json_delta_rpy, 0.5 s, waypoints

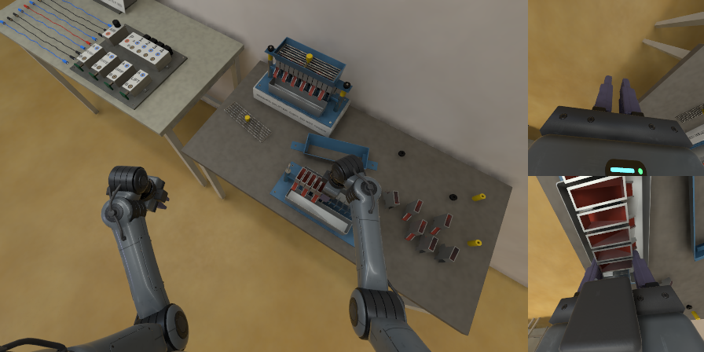R 512 -180 137, 0 0 -100, 91 -42 0, 54. L 361 370 206, 0 0 -100, 100 0 0, 17. Base. Camera 215 9 966, 36 6 -93, 16 -99 0

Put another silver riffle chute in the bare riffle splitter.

{"right": {"position": {"x": 0.0, "y": 0.1, "z": 12.0}, "grip": 0.68}}
